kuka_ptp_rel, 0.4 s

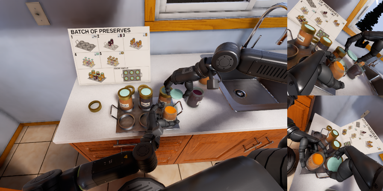R joints 108 85 -113 126 94 -48 -10, 359 -286 143, 1 -1 -100, 67 74 0, 48, tips 15 16 124, 24 79 125, 6 80 125, -10 43 56, -22 42 51. L joints 34 4 -89 104 -34 -60 151, 321 -239 74, 21 -93 -29, -98 -22 0, 86, tips 15 3 124, 24 -97 125, 6 -97 125, -10 -40 66, -21 -39 59. Torso joints 387. Base. Head -20 50. Camera 63 -30 565, 61 -22 -76, -34 -94 0

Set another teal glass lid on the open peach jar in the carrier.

R: PTP_REL {A1 -2.06, A2 -0.78, A3 0.30, A4 4.37, A5 2.73, A6 0.84, A7 -6.70}
R: GRIP(33.0)
L: PTP_REL {A1 -0.75, A2 -0.11, A3 -0.01, A4 -0.54, A5 -1.48, A6 0.23, A7 0.95}
L: GRIP(85.9)
